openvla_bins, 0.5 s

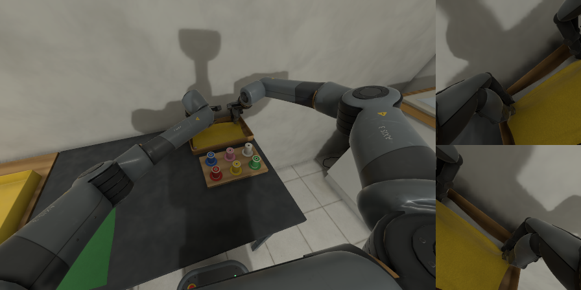R 83 -125 800, 2 70 71, -30 -68 67, 0, tips 16 38 123, 24 49 125, 6 49 124, -14 43 56. L -96 -85 760, 0 70 71, 30 68 -67, 0, tips 17 -37 123, 24 -51 125, 6 -46 124, -14 -43 57. Base. Head -12 48. Camera 554, 0 -67 -74

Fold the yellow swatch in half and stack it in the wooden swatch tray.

125 131 143 120 130 126 0 128 128 128 128 128 128 128 128 128 128 128 128 125 129 144 121 129 127 0 128 128 128 128 128 128 128 128 128 128 128 128 128 128 128 128 128
